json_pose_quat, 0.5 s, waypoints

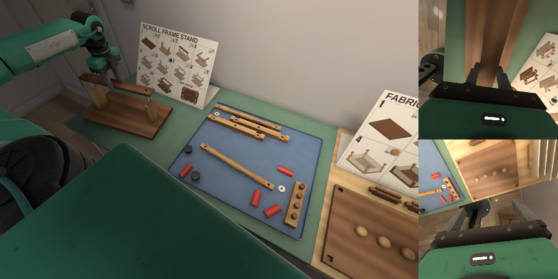R 462 -318 388, 0 0 -100, 0 -100 0, 110. L 397 722 189, 0 0 -100, 96 29 0, 39. Base. Head 37 53. Camera 113 46 652, 48 36 -80, 60 -80 0
{"right": {"position": [0.462, -0.318, 0.388], "rotation": [0.000, 1.000, 0.000, -0.001], "gripper": 0.110}, "left": {"position": [0.397, 0.722, 0.189], "rotation": [0.002, -0.594, -0.804, 0.000], "gripper": 0.039}, "base": [0.000, 0.000, 0.000], "head": [0.639, 0.921]}

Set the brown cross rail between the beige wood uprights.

{"right": {"position": [0.462, -0.320, 0.387]}, "left": {"position": [0.398, 0.729, 0.186], "rotation": [0.003, -0.594, -0.804, -0.001], "gripper": 0.030}, "head": [0.636, 0.921]}
